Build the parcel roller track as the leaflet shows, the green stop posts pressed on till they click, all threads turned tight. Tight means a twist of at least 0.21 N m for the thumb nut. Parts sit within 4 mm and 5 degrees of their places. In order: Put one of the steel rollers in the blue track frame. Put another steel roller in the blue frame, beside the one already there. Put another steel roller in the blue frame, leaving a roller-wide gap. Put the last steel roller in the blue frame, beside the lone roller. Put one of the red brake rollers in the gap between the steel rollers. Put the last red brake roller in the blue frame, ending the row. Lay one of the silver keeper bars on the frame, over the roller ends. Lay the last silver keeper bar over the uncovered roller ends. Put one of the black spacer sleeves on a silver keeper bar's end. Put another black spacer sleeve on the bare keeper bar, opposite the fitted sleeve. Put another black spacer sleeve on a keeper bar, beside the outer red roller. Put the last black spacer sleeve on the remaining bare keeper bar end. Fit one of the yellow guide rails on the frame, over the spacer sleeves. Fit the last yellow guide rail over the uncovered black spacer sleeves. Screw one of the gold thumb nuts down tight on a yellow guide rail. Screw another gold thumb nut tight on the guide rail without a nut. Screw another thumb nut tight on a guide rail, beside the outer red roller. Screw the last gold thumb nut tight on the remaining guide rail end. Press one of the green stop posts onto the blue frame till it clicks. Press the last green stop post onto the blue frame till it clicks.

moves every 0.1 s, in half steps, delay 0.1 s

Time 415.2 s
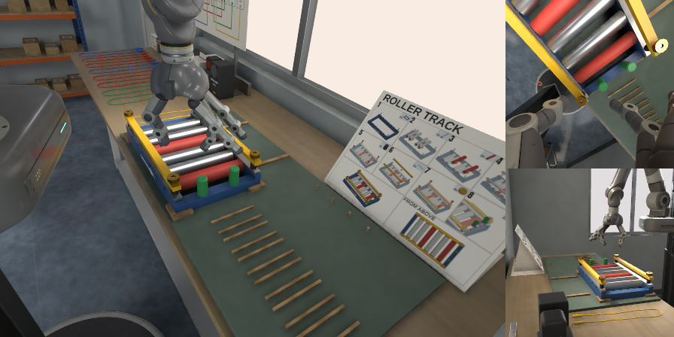C536 R472588393502600500599498489069t500453676i530626656m500545678r470624658e439438349

R463454505
R477470504
R488486502
hold
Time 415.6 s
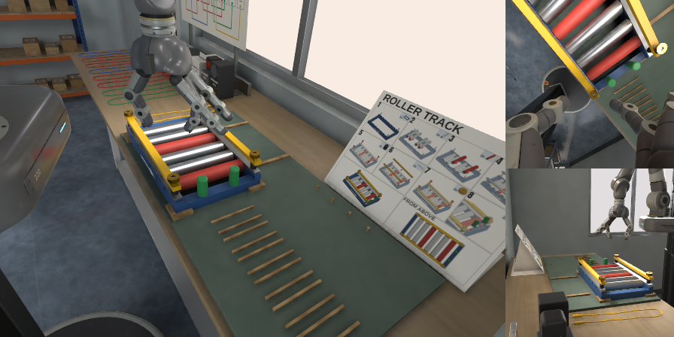C536 R465579394501600500599499489069t500453676i530625657m500545678r470624658e429434341

hold
hold
hold
hold
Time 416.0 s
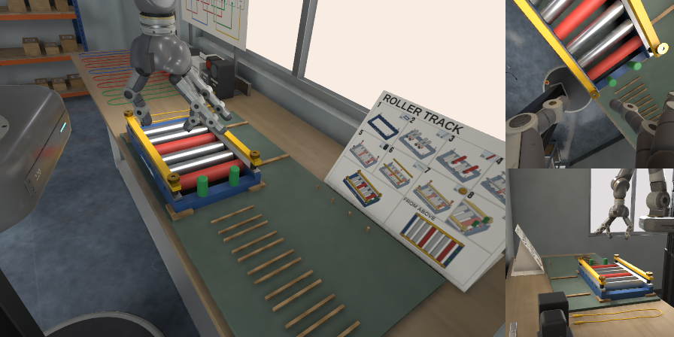C536 R464579394500600500599500489069t500453676i530625657m500545678r470624658e428434341

hold
hold
hold
hold
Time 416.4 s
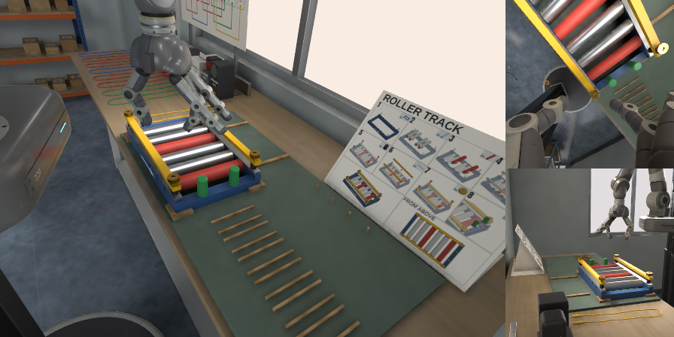C536 R464579394500600500599500489069t500453676i530625657m500545678r470624658e428434341

hold
hold
hold
hold
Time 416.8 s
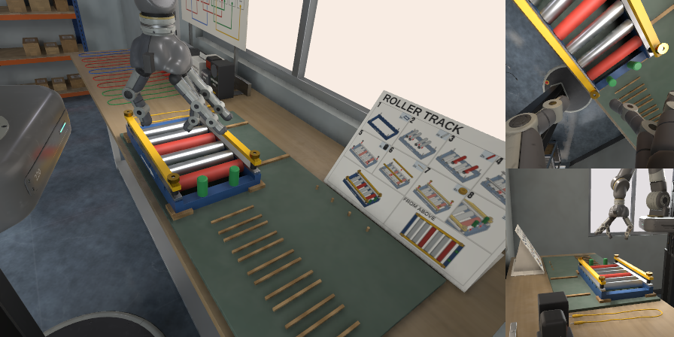C536 R464579394500600500599500489069t500453676i530625657m500545678r470624658e428434341

done
